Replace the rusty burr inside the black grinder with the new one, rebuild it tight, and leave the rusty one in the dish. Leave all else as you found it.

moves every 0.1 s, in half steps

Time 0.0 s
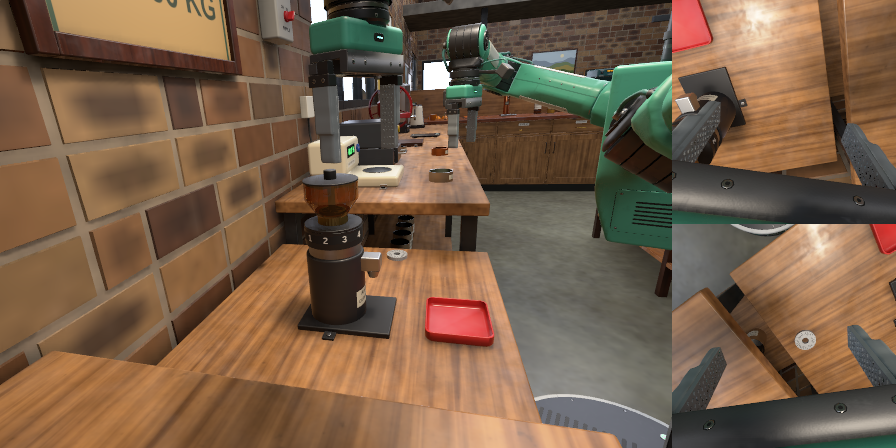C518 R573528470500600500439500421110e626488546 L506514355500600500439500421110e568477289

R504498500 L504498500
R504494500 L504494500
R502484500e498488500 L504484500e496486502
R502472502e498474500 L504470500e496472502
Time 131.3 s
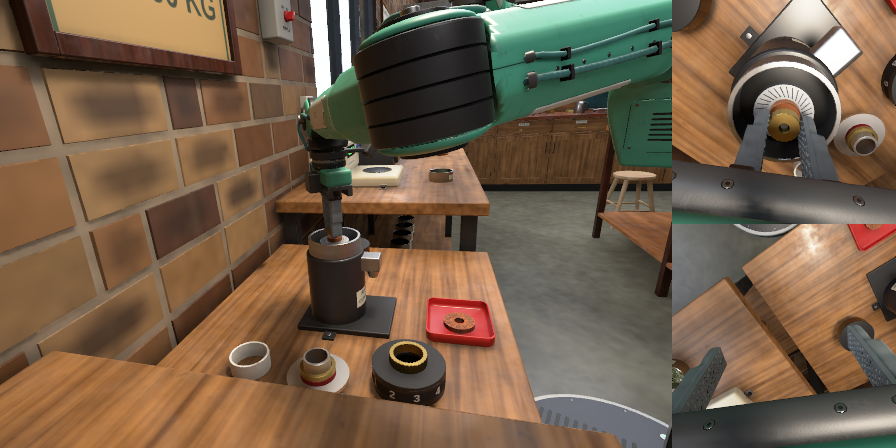C518 R573493470501600500439500421110e626453546 L493560418500600500524500403027e518497329

L504500500500612500500
L504500500500612502500
L504500500500612502500
L504500500500610500500e496494508
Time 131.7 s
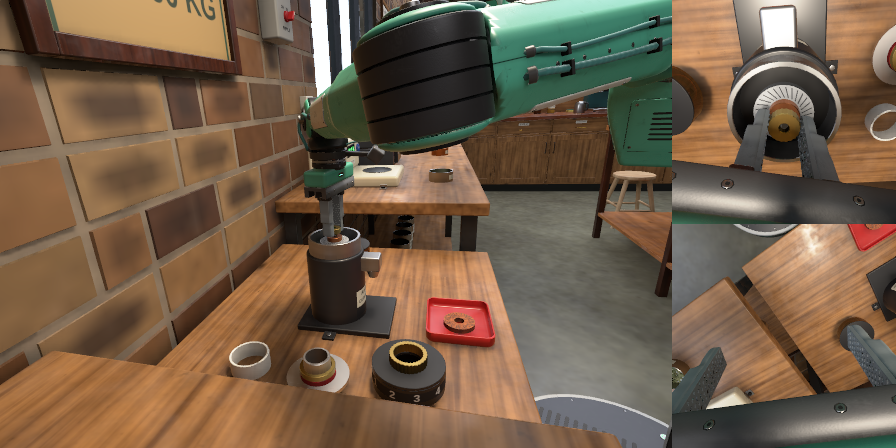C518 R573493470501600500439500421110e626453546 L493560418500600501443500418027e518496329

L504498500498610500500
L504498498498610502500
L504498498500610502500
L504498498498608502500
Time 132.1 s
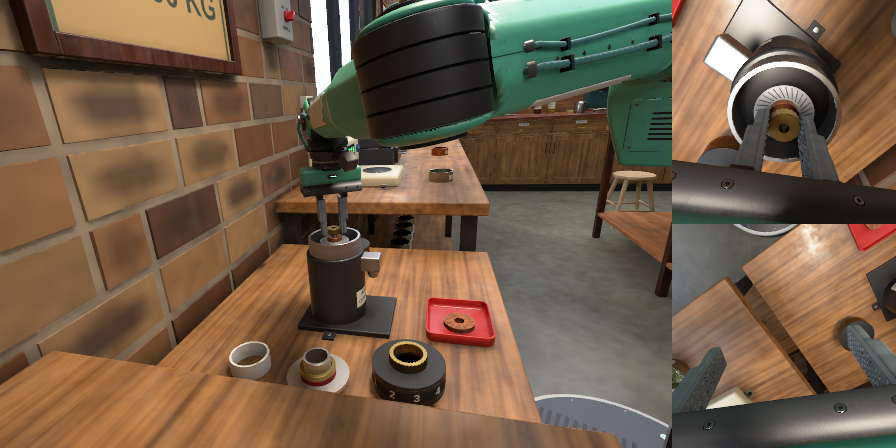C518 R573493470501600500439500421110e626453546 L494560418500600501401500488027e518495329

L504498498498610502500e496494506
L504498498500610502500
L504498498500608502500
L502498498500610502500
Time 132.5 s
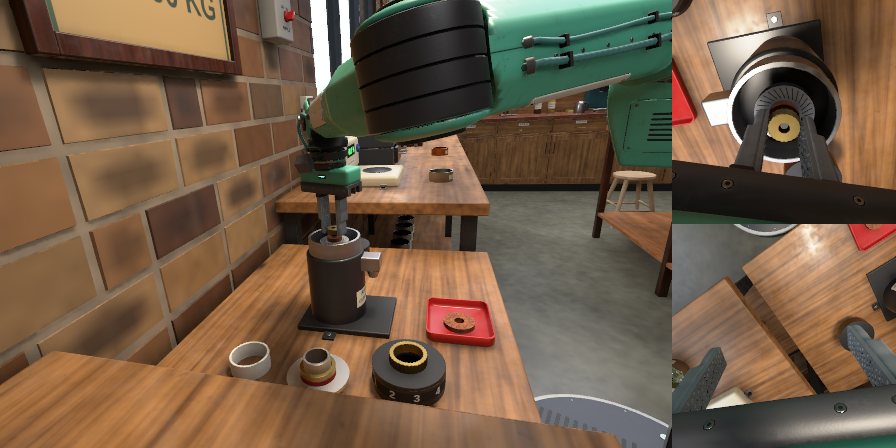C518 R573493470501600500439500421110e626453545 L494560418501600500425500566027e517495329

L502498498500610502500e498496504
L502498498500610502500
L502498500500610502500
L502498500500608502500
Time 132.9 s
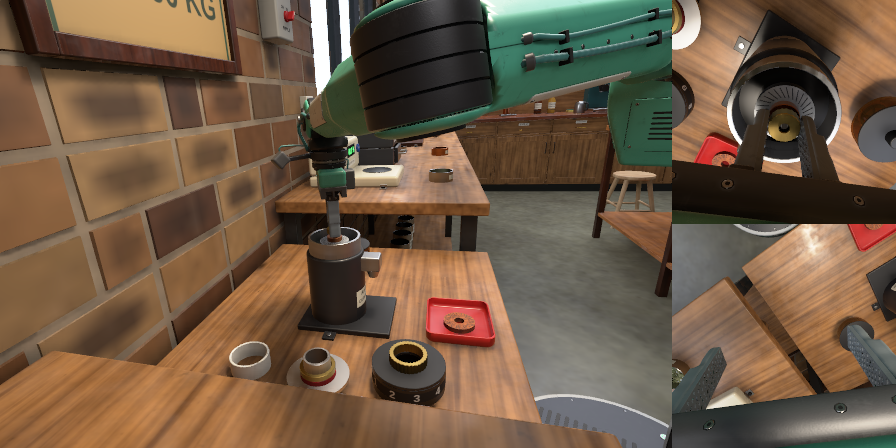C518 R573493470501600500439500421110e626453546 L494560418501600500500500600027e517494330

L502498500500610502500e498492500
L502498500500602502500
L502498500500562502500
L502498500502522502500
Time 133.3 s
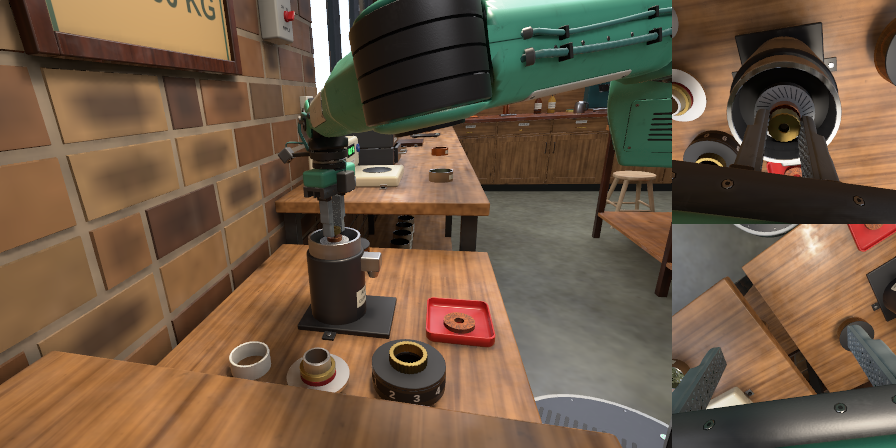C518 R573493470501600500439500421110e626453546 L494561418500600500556500583027e517493330

hold
L502498500500500500500
hold
L502498500500500500511
hold
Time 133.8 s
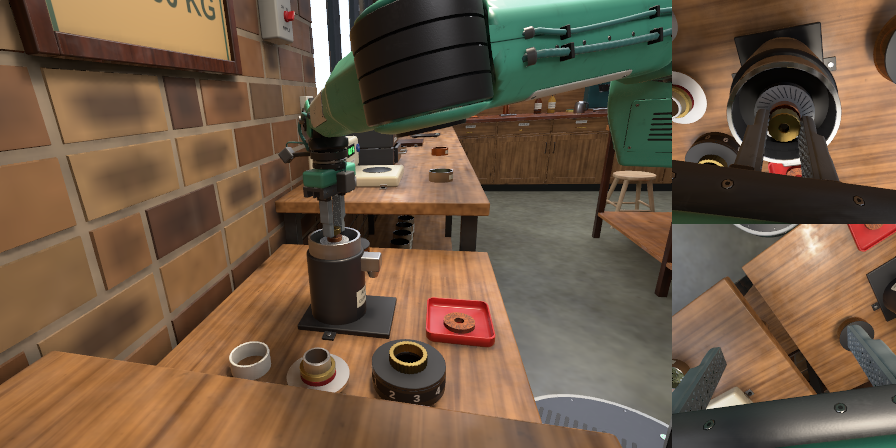C518 R573493470500600500439500421110e626453546 L494561418500600500556500583027e517493329

hold
hold
L504496502500492500500
L504496502500452500500
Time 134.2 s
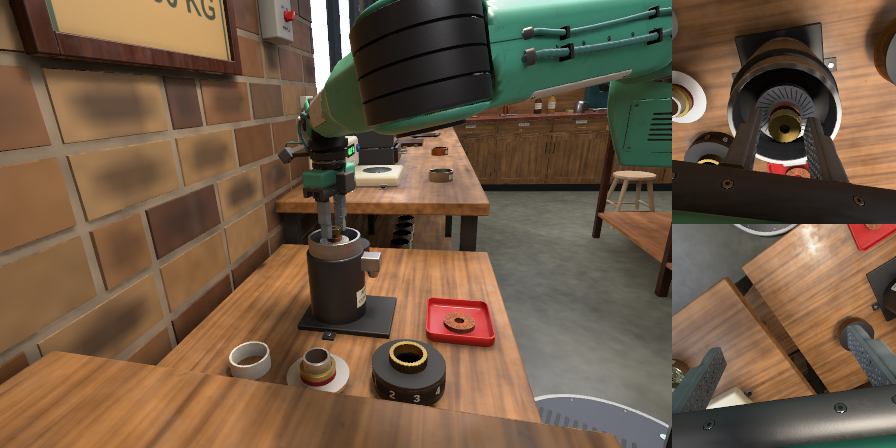C518 R573493470501600500439500421110e626453546 L494561418500600500554500584038e517493329

L502498500500408500500
L502498500500390500500e498504506
L504498500500386500500
L504498500500386500500
